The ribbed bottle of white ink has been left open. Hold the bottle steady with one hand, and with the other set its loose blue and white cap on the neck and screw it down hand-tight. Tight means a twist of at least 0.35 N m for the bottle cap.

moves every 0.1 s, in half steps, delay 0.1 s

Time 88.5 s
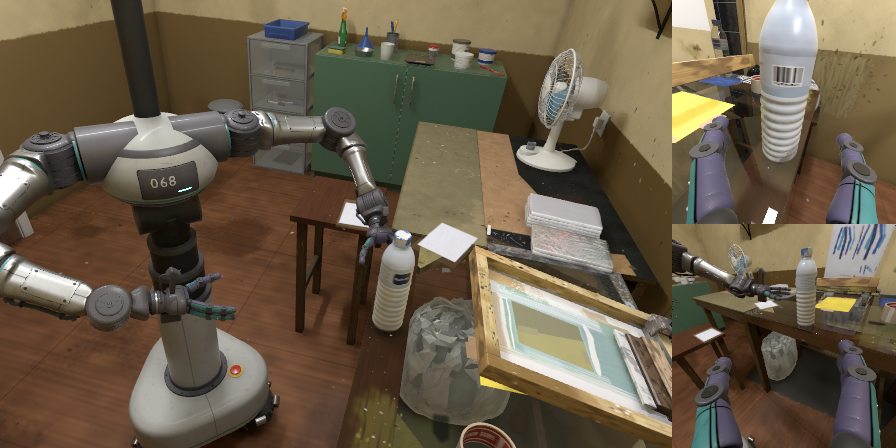C534 R460624382588518544545500411083t500450596i508549597m492549597e373593368 L535629419511517402401500488083t500550595i508450597m492450596e506593502

hold
hold
hold
hold
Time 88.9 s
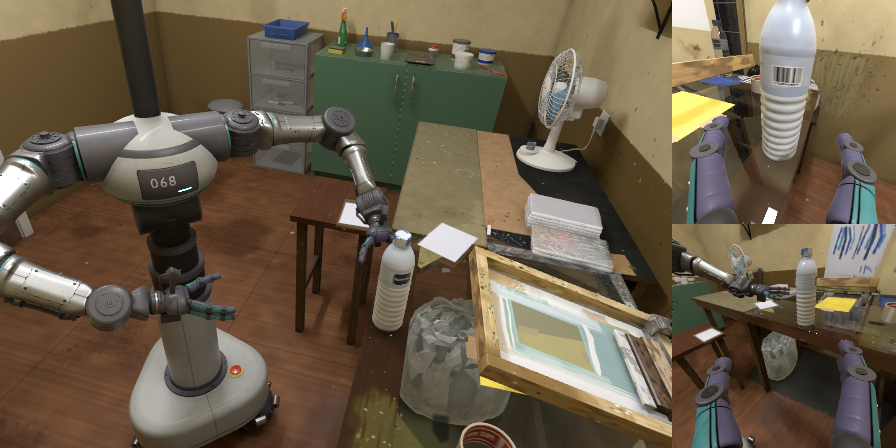C534 R460624382588518544545500411083t500450596i508549597m492549597e373593368 L535629420511518402401500488083t500550595i508450597m492450596e506593503

hold
hold
hold
hold
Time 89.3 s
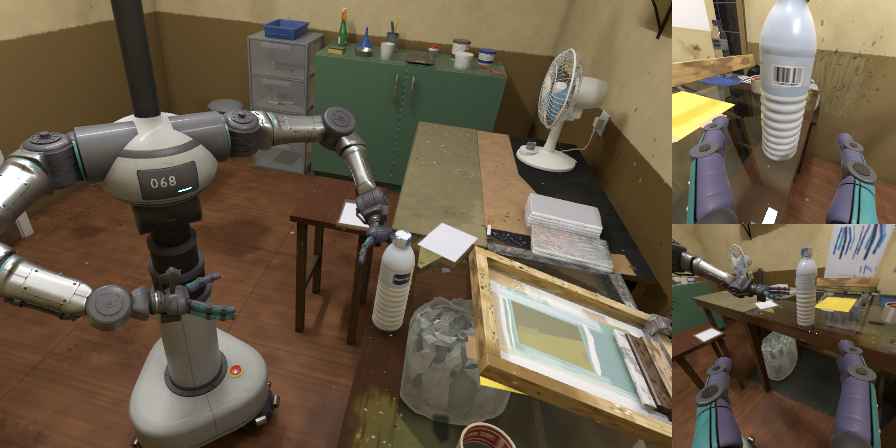C534 R460624382588518544545500411083t500450596i508549597m492549597e373593368 L535629419511518402401500488083t500550595i508450597m492450596e506593503

done
